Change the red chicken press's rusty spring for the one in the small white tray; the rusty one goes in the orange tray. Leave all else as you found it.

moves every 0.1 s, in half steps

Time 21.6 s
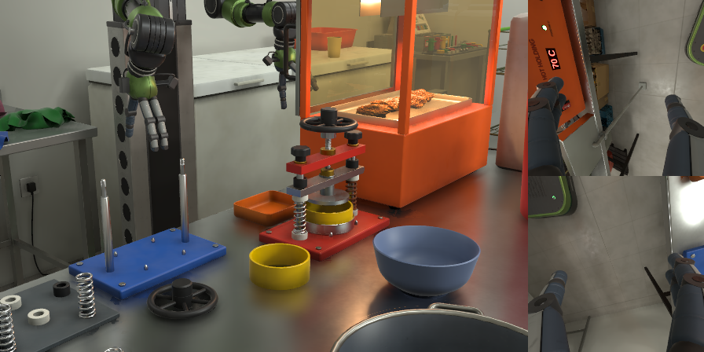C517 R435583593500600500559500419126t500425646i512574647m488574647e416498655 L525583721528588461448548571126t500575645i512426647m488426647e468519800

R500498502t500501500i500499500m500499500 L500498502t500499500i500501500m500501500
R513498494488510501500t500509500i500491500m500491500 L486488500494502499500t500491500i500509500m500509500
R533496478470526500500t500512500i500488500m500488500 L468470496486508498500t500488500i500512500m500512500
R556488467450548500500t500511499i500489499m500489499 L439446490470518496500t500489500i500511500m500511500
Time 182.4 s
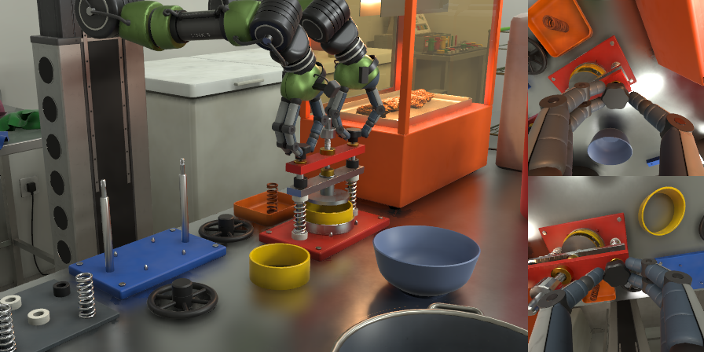C517 R517574536499600499421499438027t500477644i512520646m488522646e427515564 L546574567499600501599501514027t500523645i512478646m488480646e482518638

R496496503498644498500 L498496502498644498500t500485495
R498496504498634498500t500512497i500491498m500491498 L498496502498634498500t500487496i500510497m500509497
R500496504499596496500t500505499i500497499m500496499 L500496502496598498500t500495499i500504499m500504499
Rt500499500i500501500m500501500 L500496502496550498500t500501500i500499500m500499500
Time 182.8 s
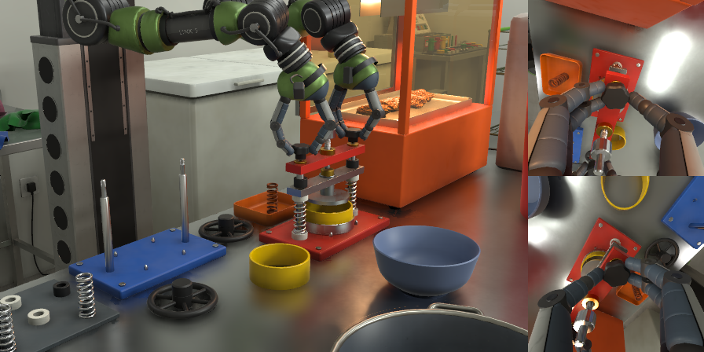C517 R517574535499600500401499512028t500476645i512520646m488522646e420519570 L545574567500600501580501440028t500523645i512478646m488479646e479521647

R500496504498484498500t500498500i500502500m500502500 L500496502498482498500t500502500i500498500m500498500
R500498504500426500500t500498500i500503500m500503500 L500498502500424500500t500503500i500497500m500497500
R500498502500384500500t500498500m500503500 L500498502500384500500t500503500i500497500m500497500
R500498500500364500500 L500498500498364500500
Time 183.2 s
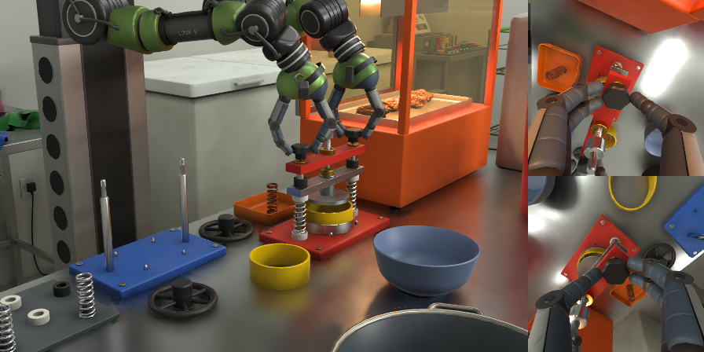C517 R517574536499600500401499484034t500473645i512523646m488525646e421518569 L545574568499600501594501465035t500527645i512475647m488476646e480520645

R500498500500354498500 L500498500500356498500
R500498500502352498500 L500498500500352498500i500501500
R500498500502350498500t500504501i500497501m500496501 L498498500500350498500t500496500i500505500m500504500
R500496502502352500500 L498496500500352498500
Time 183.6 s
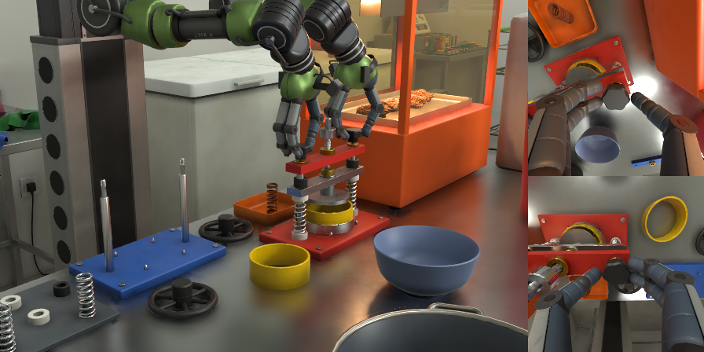C517 R517574536500600499449499414034t500473645i512523646m488525646e431513561 L546574568500600499587501549035t500527645i512475647m488476646e485516633

R500496504502382500500t500504500m500496500 L498496502502382498500
R498496504502430502500t500503499i500498499 L498496504502430500500m500501500
R498496502500504500500t500508497i500493497m500494498 L498498504502502500500t500492498i500506498m500505499
R496498501498572500500t500512495i500489496m500490496 L498498502500572502500t500486496i500511497m500510497
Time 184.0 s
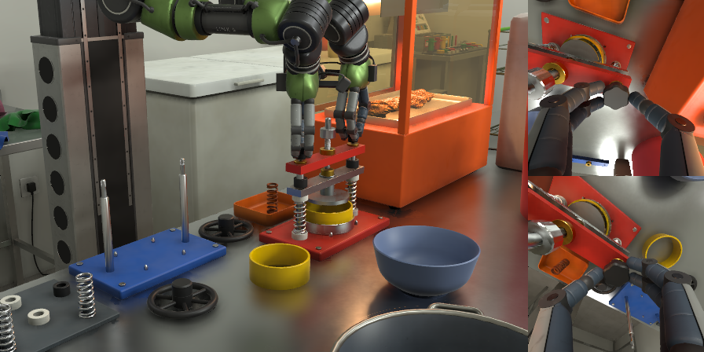C517 R517574536500600500496500400029t500476645i512521647m488522647e439507558 L546574567501600500553500585030t500525645i512478647m488479646e490512626

R496496501498620500500i500491497m500491497 L498498502500620502500t500486495i500512496m500511496
R496496501500642500500t500513496i500490497m500490497 L496498501500642500500t500485495i500514496m500511497
R498496502500648498500t500513496 L496498501500648498500
R498496502500650498500t500514496i500489497m500490497 L498498502500650498500
